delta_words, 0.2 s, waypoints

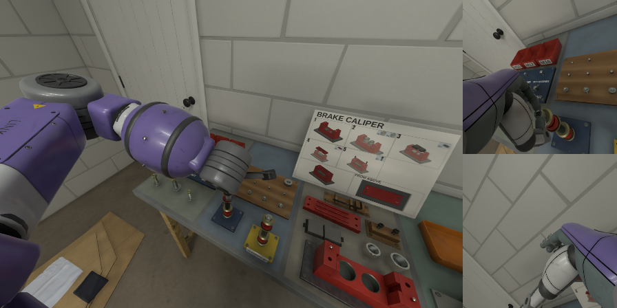R 344 53 215, -75 9 66, 63 -21 75, 96, tips 15 -12 123, 21 106 124, 4 106 125, -13 107 122. L -15 371 289, 0 100 0, 20 0 -98, 5, tips 17 -31 106, 18 -58 107, 7 -43 74, -10 -40 65. Base. Camera 521, 0 63 78, 100 0 0

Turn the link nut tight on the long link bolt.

R right 0 L up 1 cw 6 tipright 1 close 5t501494497i501505498m500500498r500500498 B500500500
